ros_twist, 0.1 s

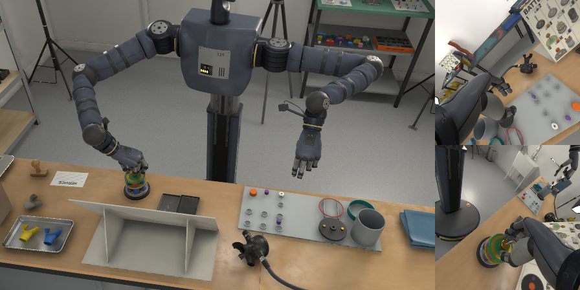R 491 -191 107, -4 -2 -100, -35 94 -1, 27, tips 14 25 124, 23 67 126, 6 67 126, -10 42 57, -22 41 52. L 440 379 234, 0 0 -100, -100 0 0, 31, tips 15 -24 125, 24 -70 126, 6 -70 125, -10 -40 66, -21 -39 59. Base. Camera 1375 335 1112, -73 -18 -66, -26 96 3

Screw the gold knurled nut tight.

right_twist: {linear: {x: 0.000, y: -0.002, z: -0.005}, angular: {x: 0.11, y: -0.14, z: 0.32}}
right_gripper: {position: 0.026}
right_thumb: {thumb_x: 0.008, thumb_y: 0.026, thumb_z: 0.000}
right_index: {index_x: 0.000, index_y: -0.031, index_z: -0.001}
right_middle: {middle_x: 0.005, middle_y: -0.025, middle_z: 0.000}
right_ring: {ring_x: 0.000, ring_y: -0.007, ring_z: 0.032}
right_little: {little_x: 0.007, little_y: -0.012, little_z: 0.029}
left_twist: {linear: {x: 0.000, y: 0.000, z: 0.000}, angular: {x: 0.00, y: 0.00, z: 0.00}}
left_gripper: {position: 0.030}
left_thumb: {thumb_x: 0.000, thumb_y: 0.000, thumb_z: 0.000}
left_index: {index_x: 0.000, index_y: 0.000, index_z: 0.000}
left_middle: {middle_x: 0.000, middle_y: 0.000, middle_z: 0.000}
left_ring: {ring_x: 0.000, ring_y: 0.000, ring_z: 0.000}
left_little: {little_x: 0.000, little_y: 0.000, little_z: 0.000}
cmd_vel: {linear: {x: 0.000, y: 0.000}, angular: {z: 0.00}}
